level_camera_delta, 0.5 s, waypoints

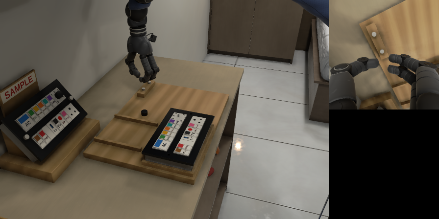R -95 599 1166, 2 100 -2, 68 -3 -73, 21, tips 0 -24 159, 15 20 160, -15 20 160. Base. Camera 697, -1 54 84, 100 1 0

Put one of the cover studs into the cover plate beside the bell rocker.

R498529506501500501496t500503499i500500500m500500500 B500500501
